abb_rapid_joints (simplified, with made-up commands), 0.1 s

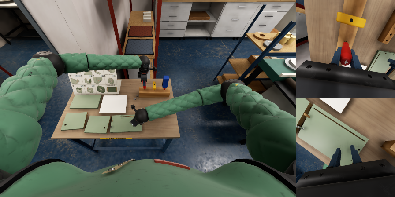R joints 61 25 -111 117 29 -64 61, 493 95 59, 26 29 -92, 75 -66 0, 30. L joints 75 27 -100 90 75 -73 -23, 784 31 158, 0 0 -100, -100 0 0, 27. Torso joints 890. Base. Head 0 54. Camera 139 0 858, 57 0 -82, 0 -100 0
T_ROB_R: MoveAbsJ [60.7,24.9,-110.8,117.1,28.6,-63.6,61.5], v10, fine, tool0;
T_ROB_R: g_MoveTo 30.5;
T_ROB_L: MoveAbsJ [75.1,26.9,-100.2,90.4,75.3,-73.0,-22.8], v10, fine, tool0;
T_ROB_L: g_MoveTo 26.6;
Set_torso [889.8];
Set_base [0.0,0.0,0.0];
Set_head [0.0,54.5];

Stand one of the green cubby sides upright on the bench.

T_ROB_L: MoveAbsJ [75.1,26.9,-100.1,90.4,75.4,-73.1,-22.8], v10, fine, tool0;
T_ROB_L: g_MoveTo 55.6;
